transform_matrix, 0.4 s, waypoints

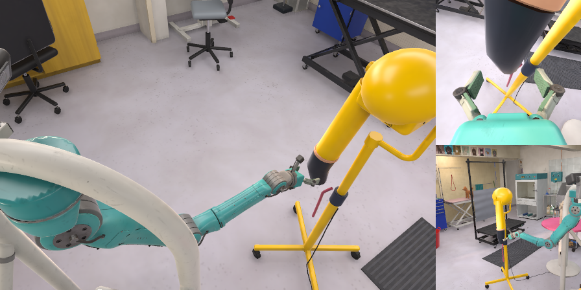R 897 -619 799, 63 -66 -41, -63 -74 22, 96. Camera 62 -362 1819, 66 12 -74, 21 -98 3
matrix: 0.454 -0.630 0.631 0.897 -0.122 -0.745 -0.656 -0.619 0.883 0.221 -0.414 0.799; gripper: 0.096

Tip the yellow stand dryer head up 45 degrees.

matrix: 0.451 -0.629 0.634 0.956 -0.115 -0.745 -0.658 -0.679 0.885 0.224 -0.408 0.760
